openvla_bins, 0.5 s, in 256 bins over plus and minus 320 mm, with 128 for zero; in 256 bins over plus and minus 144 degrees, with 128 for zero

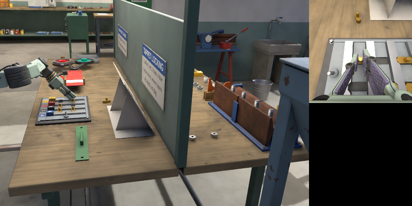R -482 -40 1776, 59 68 43, 24 36 -90, 11. Base. Camera 675, 3 -93 -36

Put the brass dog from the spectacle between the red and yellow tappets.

128 128 128 128 128 128 46 128 128 128
